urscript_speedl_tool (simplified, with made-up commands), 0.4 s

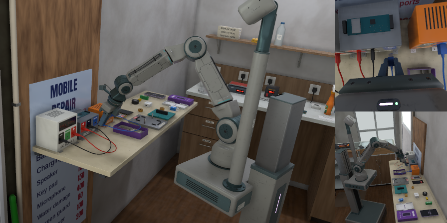R -240 589 1444, -39 91 15, 38 2 92, 16. Camera 1548, 4 33 94, 99 -12 0

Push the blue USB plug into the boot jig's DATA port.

speedl(in_tool([0.009, 0.002, 0.002, 0.00, 0.00, 0.00]), a=5)
rq_move(255)
